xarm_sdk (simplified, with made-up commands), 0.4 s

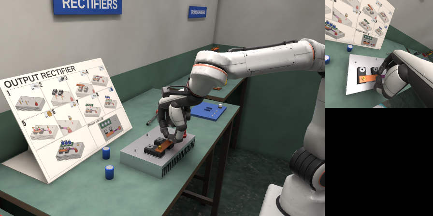R 485 253 75, 1 1 -100, 82 -57 0, 0, tips 24 53 154, 26 80 157, 9 64 90, -14 60 80, -31 59 72. Base. Camera 155 951 476, 43 -83 -36, -87 -48 6
arm.set_servo_cartesian([484.5, 253.2, 75.0, 179.8, -0.6, 55.0])
arm.set_gripper_position(0)
arm.move_thumb(23.9, 53.1, 154.5)
arm.move_index(25.9, 80.4, 157.0)
arm.move_middle(9.3, 64.1, 90.0)
arm.move_ring(-13.9, 59.9, 80.4)
arm.move_little(-31.2, 59.3, 72.5)
base.move(0.0, 0.0, 0.0)

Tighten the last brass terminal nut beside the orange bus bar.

arm.set_servo_cartesian([484.8, 252.8, 74.7, 180.0, -0.1, 82.0])
arm.set_gripper_position(17)
arm.move_thumb(23.9, 50.0, 154.4)
arm.move_index(24.9, 83.9, 157.0)
arm.move_middle(9.3, 63.4, 97.9)
arm.move_ring(-13.9, 57.9, 86.5)
arm.move_little(-30.7, 57.1, 77.2)
base.move(0.1, 0.1, 0.0)
